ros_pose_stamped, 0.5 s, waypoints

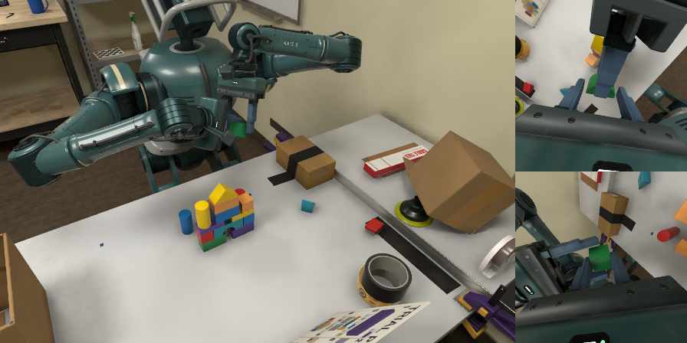R 340 -17 286, -31 78 -54, 33 -44 -83, 33. L 331 -2 285, 24 -24 -94, -89 -44 -12, 59. Base. Camera 999 -353 744, -67 41 -63, 52 85 0
right_pose: {position: {x: 0.3401, y: -0.0173, z: 0.2863}, orientation: {x: -0.848, y: -0.228, z: 0.055, w: 0.476}}
right_gripper: {position: 0.0331}
left_pose: {position: {x: 0.3311, y: -0.0017, z: 0.2854}, orientation: {x: 0.831, y: -0.529, z: 0.168, w: 0.035}}
left_gripper: {position: 0.0587}
base: {forward: 0.0000, left: 0.0000, turn_left: 0.000}

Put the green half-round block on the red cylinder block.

right_pose: {position: {x: 0.3399, y: -0.0173, z: 0.2866}, orientation: {x: -0.848, y: -0.228, z: 0.054, w: 0.476}}
right_gripper: {position: 0.0002}
left_pose: {position: {x: 0.3480, y: 0.0721, z: 0.3110}, orientation: {x: 0.896, y: -0.421, z: 0.124, w: 0.070}}
base: {forward: -0.0001, left: 0.0000, turn_left: 0.000}
